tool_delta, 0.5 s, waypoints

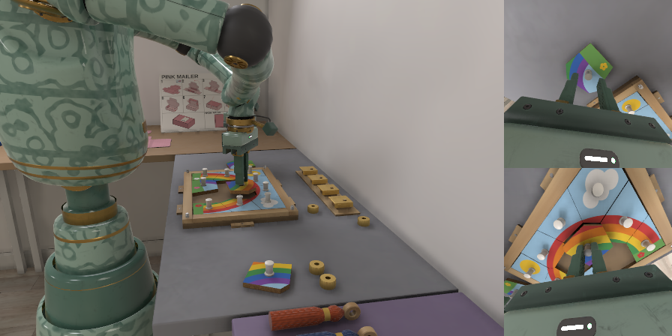R -29 296 886, 0 100 -1, -37 -1 -93, 14. L -42 300 1185, 0 100 -1, 66 -1 -75, 36. Base. Camera 357, 0 29 96, 100 1 0

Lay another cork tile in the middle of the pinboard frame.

R497500509501500501486 L501501516
